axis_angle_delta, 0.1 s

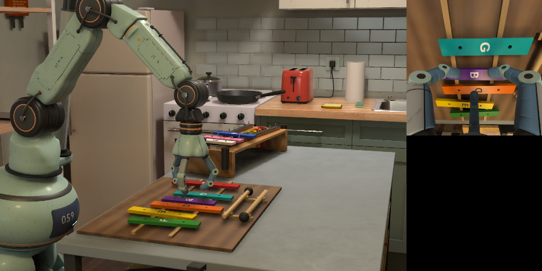R 466 -55 52, -1 -6 -100, 87 -50 2, 53, tips 0 -34 135, 30 17 136, -30 17 136. Base. Camera 995 -1483 483, -32 93 -19, 95 32 -1

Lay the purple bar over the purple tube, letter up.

position: 0.0 0.1 -0.8; rotation: 0.00 0.00 -1.00 0.5; gripper: 5.3; thumb: 0.0 0.0 0.0; index: 0.0 0.0 0.0; middle: 0.0 0.0 0.0
base: 0.0 0.0 0.0
